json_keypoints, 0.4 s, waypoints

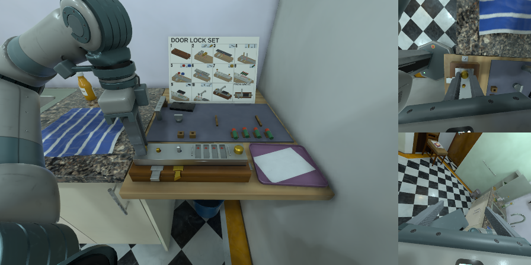R -144 -2 443, -37 78 -51, 60 61 52, 128. L 336 280 77, 0 0 -100, 84 55 0, 24. Base. Head 22 39. Camera 133 34 350, 72 30 -63, 38 -92 0
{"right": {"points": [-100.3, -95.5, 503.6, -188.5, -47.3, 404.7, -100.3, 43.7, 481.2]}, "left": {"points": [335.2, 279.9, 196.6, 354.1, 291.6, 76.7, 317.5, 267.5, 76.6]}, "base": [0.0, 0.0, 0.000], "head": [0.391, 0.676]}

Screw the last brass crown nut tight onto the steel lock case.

{"right": {"points": [-100.7, -95.3, 503.4, -188.8, -47.0, 404.5, -100.7, 43.9, 481.1]}, "left": {"points": [335.1, 279.3, 197.7, 349.8, 285.5, 77.7, 320.7, 274.0, 77.6]}}
